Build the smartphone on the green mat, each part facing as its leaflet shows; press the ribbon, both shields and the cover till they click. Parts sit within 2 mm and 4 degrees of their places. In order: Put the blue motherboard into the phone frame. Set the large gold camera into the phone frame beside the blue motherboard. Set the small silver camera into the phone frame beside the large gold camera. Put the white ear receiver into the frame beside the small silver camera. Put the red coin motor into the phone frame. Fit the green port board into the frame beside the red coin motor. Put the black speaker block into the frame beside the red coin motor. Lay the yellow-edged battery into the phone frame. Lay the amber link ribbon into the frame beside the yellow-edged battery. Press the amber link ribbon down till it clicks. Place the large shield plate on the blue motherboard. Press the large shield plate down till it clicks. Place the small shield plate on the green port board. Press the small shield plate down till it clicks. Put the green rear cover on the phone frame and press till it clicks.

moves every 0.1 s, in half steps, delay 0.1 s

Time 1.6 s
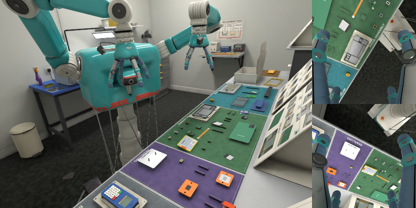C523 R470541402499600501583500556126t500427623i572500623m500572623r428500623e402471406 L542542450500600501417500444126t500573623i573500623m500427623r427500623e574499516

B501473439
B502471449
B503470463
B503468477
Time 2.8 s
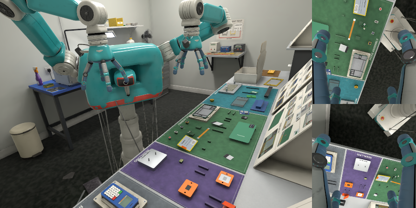C523 R452541400499600501592501539126t500427623i572500623m500572623r428500623e384471418 L531542432500600501408500462126t500573623i573500623m500427623r427500623e576499488

Li501500500r499500500 B500500500
Li507500497r493500497
Li513500493r487500493
Li519500488r481500488
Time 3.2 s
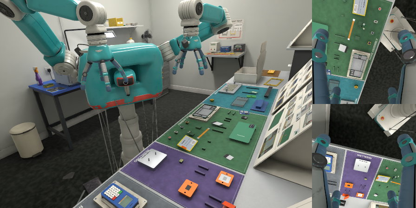C523 R451541400499600501592501538126t500427623i572500623m500572623r428500623e383471419 L531542433500600501407500462126t500573623i576500622m500427623r424500622e576499488

R504498500 L503498501
R503498501 Li511500492r489500492
Li506500495r494500495
R496496505
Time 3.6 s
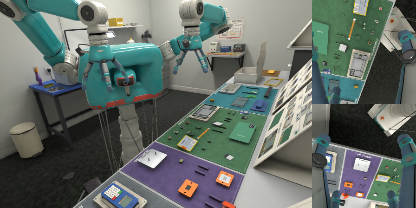C523 R452541400499600501592501539126t500427623i572500623m500572623r428500623e384471418 L531542433500600501408500462126t500573623i594500611m500427623r406500611e576499488

R496498500 L497498499i502500498r498500498
L503502501500498500500t500493500m500508500
L513510507500496500500t500488500m500512500
L531524515500492500500t500489500m500511500
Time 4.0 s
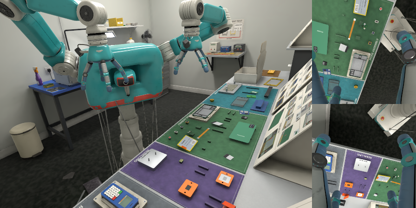C523 R451541399499600501592501539126t500427623i572500623m500572623r428500623e384471418 L532543432500600501408500461123t500569624i596500608m500432624r404500608e576499488

L553542526500484500500t500491499m500510499
L567554532500480500500t500493500m500511500
L570558533500480500500t500495500m500511500
L570556533499480498500t500495500m500512500
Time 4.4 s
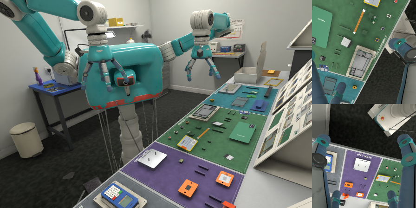C523 R452541400499600501592501539126t500427623i572500623m500572623r428500623e384471418 L544553438500600501413500450097t500556623i596500608m500446623r404500608e582504497

L570556533499480498500t500494500m500512498
L572558532500480500500t500493500m500512495
L572558532500478500500t500492500m500512491
L570558533500478500500t500492499m500511490e511516553
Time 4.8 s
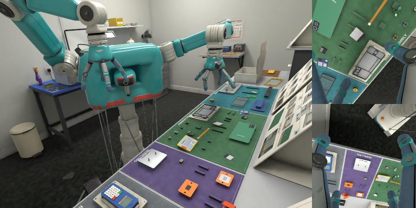C523 R452541400499600501592501539126t500427623i572500623m500572623r428500623e384471418 L560566445500600501422500437075t500549623i596500608m500461620r404500608e588510510

L570556533499480498500t500492497m500504495e507512551
L570556533499480498500t500491494m500503496e505514543
L570558533500480500500t500490492e504514541
L570558533500480500500t500490492m500502499
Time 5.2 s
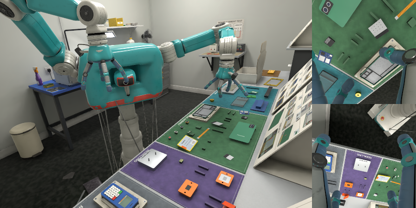C523 R452541400499600501592501539126t500427623i572500623m500572623r428500623e384471418 L575580452500600501434500425056t500538619i596500608m500468612r404500608e589514521

L570556533499480498500t500488496i498500502m500513494r502500502
L570556533499478498500t500501500i501500500m500500499r500500501
L570558533500480500500t500501498m500498501
L571558530498480501500t500503498
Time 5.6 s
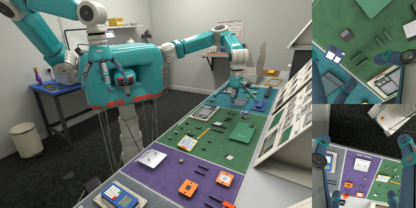C523 R452541400499600501592501539126t500427623i572500623m500572623r428500623e384471418 L591593459500600501446500416042t500530614i597500608m500474609r404500609e590517527

L569556531498480501500m500497501
L561548529499482498500t500500499r498500498
L543534520499488498500
L522518511500492500500
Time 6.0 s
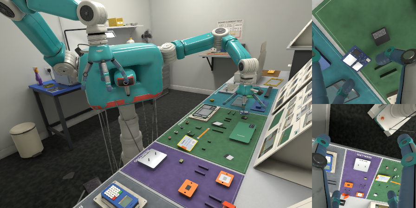C523 R452541400499600501592501539126t500427623i572500623m500572623r428500623e384471418 L605605465500600500459500409048t500531612i595500609m500470611r405500610e590521529

L507504505
L501498502
hold
hold
hold
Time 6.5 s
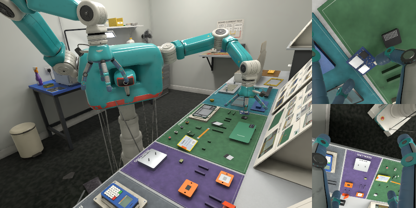C523 R452541400499600501592501539126t500427623i572500623m500572623r428500623e384471418 L607607466500600500461500408048t500531611i595500609m500470611r405500610e591522529

hold
L498494501
hold
L498496501
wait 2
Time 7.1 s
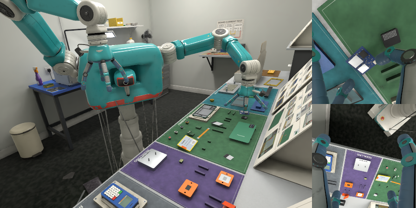C523 R452541400499600501592501539126t500427623i572500623m500572623r428500623e384471418 L607606466500600500461500408048t500531611i595500609m500470611r405500610e591521529

L498458501499500498500
L498424501
R499496503 L499444503
L499480503
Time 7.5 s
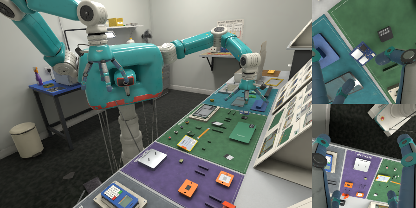C523 R451541400499600501592501539126t500427623i572500623m500572623r428500623e384471418 L607597466501600499461500408048t500531611i595500609m500470611r405500610e590519532

hold
hold
B499500499
B491500493
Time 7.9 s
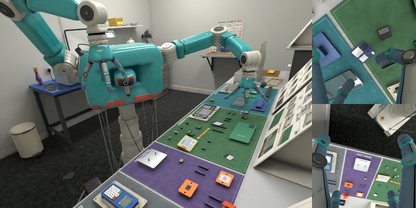C523 R452541400499600501592501539126t500427623i572500623m500572623r428500623e384471418 L607596466500600500461500408048t500531611i595500609m500470611r405500610e590518532

B480500484
B475501477
L497494506 B479500478
hold
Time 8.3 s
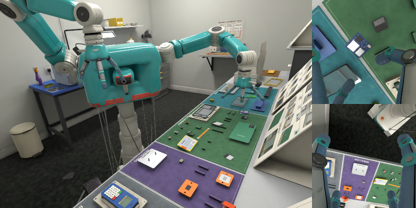C523 R445541409499600500593501536126t500427623i572500623m500572623r428500623e379471427 L603596469500600499458500409048t500531611i595500609m500470611r405500610e588518536

hold
hold
hold
hold
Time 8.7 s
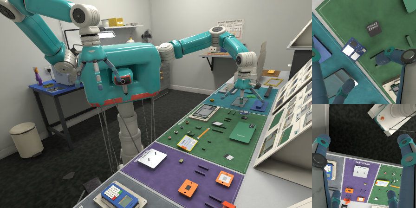C523 R443542408499600501594501534126t500427623i572500623m500572623r428500623e376471431 L602597466500600500456500410048t500531611i595500609m500470611r405500610e587518534

hold
L501500497
hold
hold
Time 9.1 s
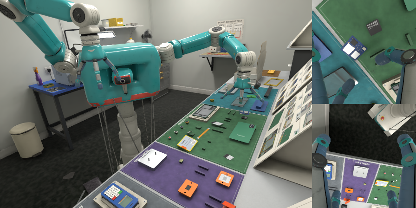C523 R443541408499600501594501534126t500427623i572500623m500572623r428500623e376471431 L601596466500600500456500410048t500531611i595500609m500470611r405500610e587518534

hold
L504506500 B500500500
L512518501500498500500
L520536503500496500500
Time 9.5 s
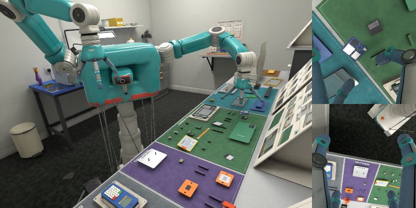C523 R443541409499600501594501534126t500427623i572500623m500572623r428500623e376471431 L602597467500600500456500410048t500531611i595500609m500470611r405500610e588519534

L526546506500494500500
L522540504500494500500
L514524501
L505508502
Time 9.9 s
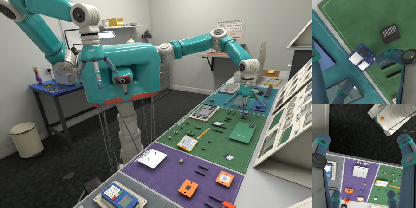C523 R443541409499600501594501534126t500427623i572500623m500572623r428500623e376471431 L607606467500600500460500408048t500531611i595500609m500470611r405500610e588522531

L501500502
hold
hold
L500518500498498501500
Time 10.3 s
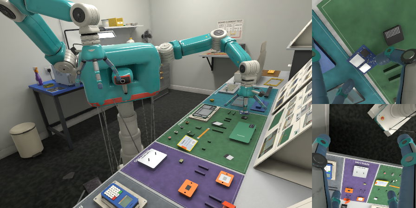C523 R443541409499600501594501534126t500427623i572500623m500572623r428500623e376471431 L607607467500600500460500408048t500531611i595500609m500470611r405500610e589523530

L500536500
L501532502
L500516500
L498504501
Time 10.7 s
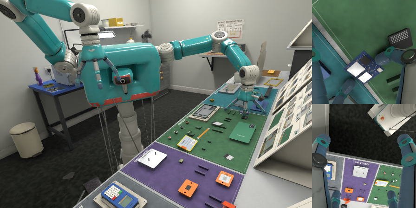C523 R443541409499600501594501534126t500427623i572500623m500572623r428500623e376471431 L608613467500600499461499408048t500531611i595500609m500470611r405500610e589525529

hold
hold
Lt500497500i501500499m500504501r498500498
Lt500496500m500505501
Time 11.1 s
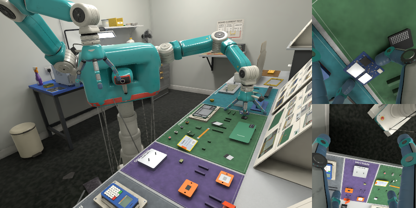C523 R443541409499600501594501534126t500427623i572500623m500572623r428500623e376471431 L607614467500600499461499408048t500531611i595500609m500470610r405500610e589525528

hold
Lt500497500m500504501
Lt500494500m500504501
Lt500497499i501500499m500502499r499500499
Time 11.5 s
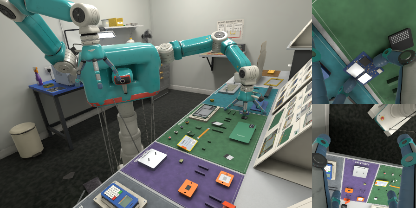C523 R443541409499600501594501534126t500427623i572500623m500572623r428500623e376471431 L607614467500600499461499408040t500527611i595500610m500473611r405500610e589525528

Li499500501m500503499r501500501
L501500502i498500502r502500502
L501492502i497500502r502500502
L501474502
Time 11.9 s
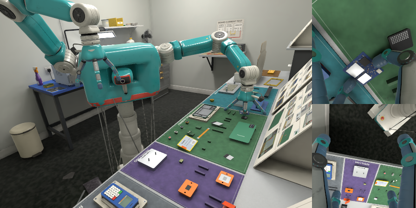C523 R443541409499600501594501534126t500427623i572500623m500572623r428500623e376471431 L607613467500600499461499408040t500526611i593500611m500473611r407500611e589525528

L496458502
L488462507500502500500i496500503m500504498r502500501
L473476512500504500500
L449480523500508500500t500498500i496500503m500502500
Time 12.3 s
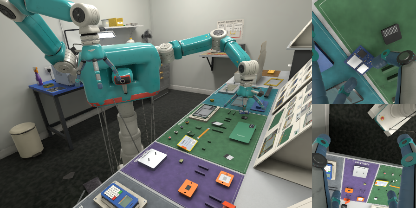C523 R443541409499600501594501534126t500427623i572500623m500572623r428500623e376471431 L606607468500600499460499408035t500524610i590500614m500476610r409500613e589523531

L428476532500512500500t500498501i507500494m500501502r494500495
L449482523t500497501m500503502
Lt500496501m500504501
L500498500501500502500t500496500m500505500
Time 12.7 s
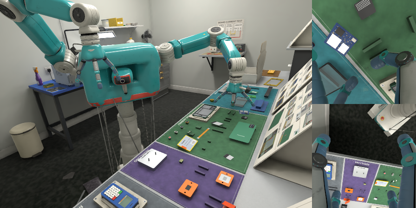C523 R443541409499600501594501534126t500427623i572500623m500572623r428500623e376471431 L595603473500600499455499411031t500522611i594500610m500478611r405500610e587519538

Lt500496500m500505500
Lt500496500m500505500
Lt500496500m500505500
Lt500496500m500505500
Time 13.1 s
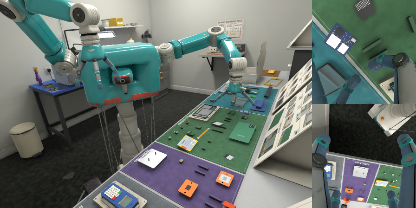C523 R443541409499600501594501534126t500427623i572500623m500572623r428500623e376471431 L595603473499600500455499411020t500517611i596500608m500483611r404500609e587519538

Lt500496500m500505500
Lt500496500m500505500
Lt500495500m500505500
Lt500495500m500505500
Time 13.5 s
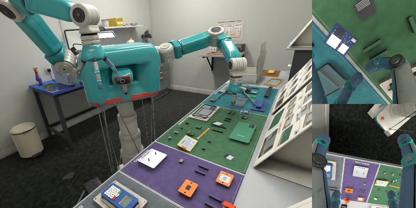C523 R443541409499600501594501534126t500427623i572500623m500572623r428500623e376471431 L595603473499600500455499411010t500512611i596500608m500489611r404500609e587519538

Lt500495500m500505500
Lt500504500m500495500
L508496498500498500500t500514500m500486499
L521498493500496500500t500522500m500477500
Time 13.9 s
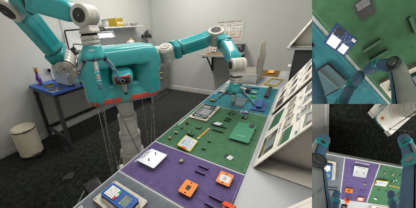C523 R443541409499600501594501534126t500427623i572500623m500572623r428500623e376471431 L595603472499600500455499411006t500510611i596500608m500491611r404500609e587519538

L543506486498492501500t500518500m500481500
L558514480498488501500
L548516483497490499500
L527512492497494499500
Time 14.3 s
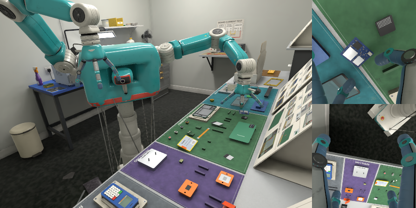C523 R443541409499600501594501534126t500427623i572500623m500572623r428500623e376471431 L605606469499600499461498408047t500530611i596500608m500471611r404500609e588521534

L511504499
hold
L500498500
hold
L500500500
L500518500504500498500
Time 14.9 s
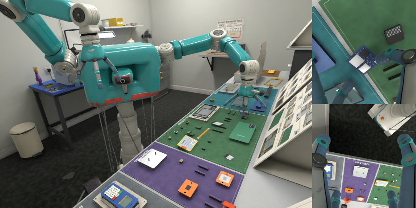C523 R443541409499600501594501534126t500427623i572500623m500572623r428500623e376471431 L607607468499600498462498407049t500531611i596500608m500469611r404500609e588523532

L500536500506500499500
L500532500504500500500
L501516502502500499500
L501504502
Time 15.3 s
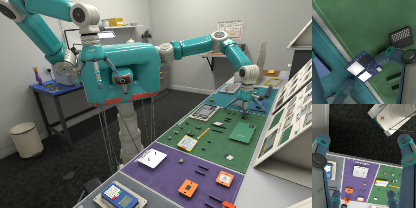C523 R443541409499600501594501534126t500427623i572500623m500572623r428500623e376471431 L607613468500600501462501407049t500531611i596500608m500469611r404500609e589526529

hold
hold
Lt500496500m500504500
Lm500505500
L500500504t500496500
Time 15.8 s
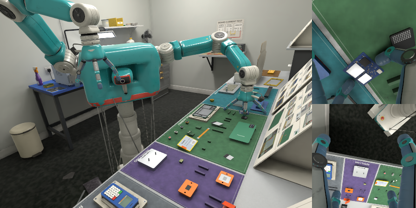C523 R443541409499600501594501534126t500427623i572500623m500572623r428500623e376471431 L607614468500600501462501407048t500530611i596500608m500470611r404500609e589526529

L499498503m500504500
Lt500494501m500504501
L499500503t500498500m500502500
Lt500496498i498500502m500505497r504500503
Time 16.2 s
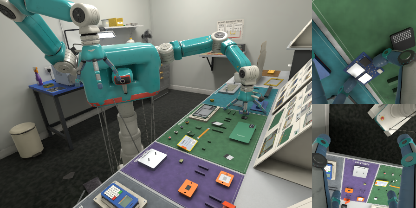C523 R443541409499600501594501534126t500427623i572500623m500572623r428500623e376471431 L607613468500600501463501407040t500526612i596500608m500473612r404500609e589526529

L500500504i496500504m500506497r505500504
Li495500504r505500504
Li495500504r505500504
Li495500504r505500504
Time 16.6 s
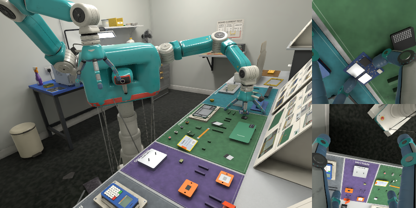C523 R443541409499600501594501534126t500427623i572500623m500572623r428500623e376471431 L607613468500600501462501407039t500526611i592500612m500474611r408500612e589526529

Li495500504r505500504
hold
L500498500
L500496500i495500504r505500504
L500492500
L500486500
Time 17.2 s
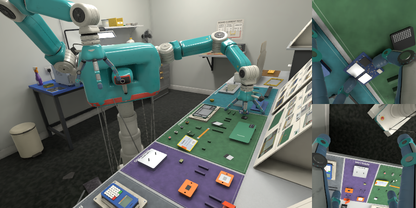C523 R443541409499600501594501534126t500427623i572500623m500572623r428500623e376471431 L607613468500600501463501407039t500526611i590500614m500474611r409500613e589526529

L500480500
L498472501
L496468502
L488474507500502500500
